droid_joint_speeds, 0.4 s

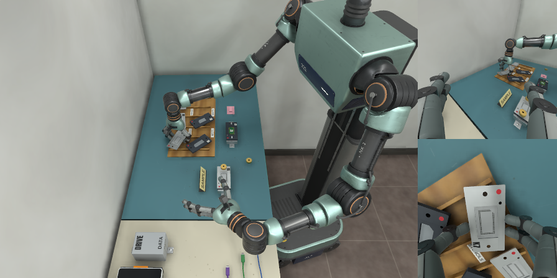R joints 34 5 48 4 -82 40, 586 -283 15, 0 0 -100, 73 -68 0, 55, tips 0 -36 135, 12 35 136, -12 36 137. L joints 13 20 79 97 -72 7, 573 164 225, 37 -91 -18, -93 -38 0, 126, tips 0 75 145, 12 -74 147, -12 -74 147. Torso joints 818. Base. Camera 679 687 1095, -16 -64 -75, -96 29 -4

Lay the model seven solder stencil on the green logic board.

[-0.03, 0.00, 0.11, 0.00, -0.08, 0.01, 0.60, 0.000, 0.000, 0.000, 0.000, 0.000, 0.000, 0.000, 0.000, 0.000, 0.00, 0.00, 0.00, 0.00, 0.00, 0.00, 0.00, 0.000, 0.000, 0.000, 0.000, 0.000, 0.000, 0.000, 0.000, 0.000, 0.000, 0.000, 0.000, 0.000]
